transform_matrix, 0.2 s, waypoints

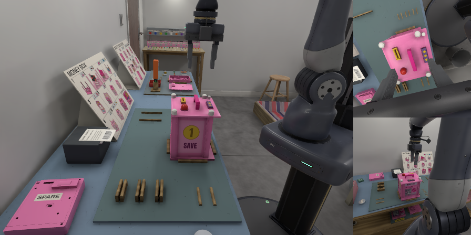R 364 -225 304, 0 0 -100, -86 51 0, 60. Base. Camera 797 305 443, -49 -75 -44, -84 53 4
matrix: -0.509 -0.861 0.004 0.364 -0.861 0.509 0.001 -0.225 -0.002 -0.003 -1.000 0.304; gripper: 0.060
base: 0.000 0.000 0.000

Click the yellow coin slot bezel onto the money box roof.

done
